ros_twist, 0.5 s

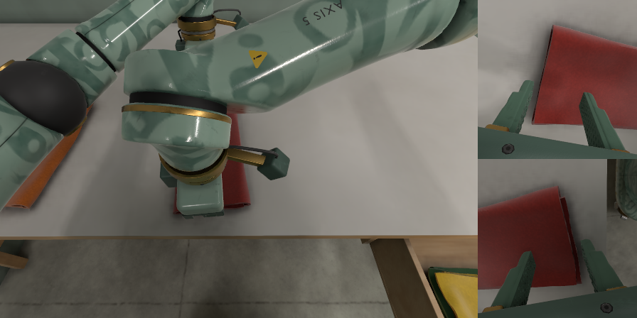R 396 47 847, 16 1 -99, -98 -9 -16, 53. L 641 73 847, -17 -1 -99, -98 -10 17, 53. Base. Head 0 54. Camera 234 0 1164, 58 0 -81, 0 -100 0

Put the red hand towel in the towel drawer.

right_twist: {linear: {x: 0.008, y: 0.002, z: -0.042}, angular: {x: 0.00, y: 0.00, z: 0.00}}
right_gripper: {position: 0.053}
left_twist: {linear: {x: -0.010, y: 0.000, z: -0.043}, angular: {x: 0.00, y: 0.00, z: 0.00}}
left_gripper: {position: 0.053}
cmd_vel: {linear: {x: 0.000, y: 0.000}, angular: {z: 0.000}}
head: {pan: 0.00, tilt: 0.00}
